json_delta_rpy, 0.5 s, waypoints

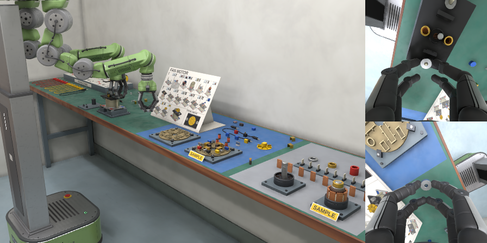R 410 -423 110, -1 0 -100, -86 51 1, 16, tips 19 -16 147, 18 16 146, -18 6 143, -18 -6 143. L 422 -111 119, 0 1 -100, 94 33 0, 24, tips 18 20 146, 18 -20 147, -18 -20 147, -18 19 146. Base. Camera -642 -2010 641, 60 74 -30, 78 -63 -2

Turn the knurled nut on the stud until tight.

{"right": {"position": {"x": 0.4, "y": 0.0, "z": -0.1}, "grip": 0.01, "thumb": {"thumb_x": 0.2, "thumb_y": 11.8, "thumb_z": -5.3}, "index": {"index_x": -4.0, "index_y": -18.0, "index_z": -7.0}, "middle": {"middle_x": 0.0, "middle_y": -5.9, "middle_z": -2.5}, "ring": {"ring_x": 0.0, "ring_y": 5.5, "ring_z": -2.5}}, "left": {"position": {"x": 2.3, "y": 0.6, "z": 0.3}, "rotation": {"roll": 0.1, "pitch": 0.1, "yaw": 7.0}, "grip": 0.16, "thumb": {"thumb_x": 0.0, "thumb_y": -1.7, "thumb_z": 0.3}, "index": {"index_x": 0.0, "index_y": 1.6, "index_z": -0.7}, "middle": {"middle_x": 0.0, "middle_y": 8.9, "middle_z": 0.0}, "ring": {"ring_x": 0.0, "ring_y": -6.9, "ring_z": 0.0}}}
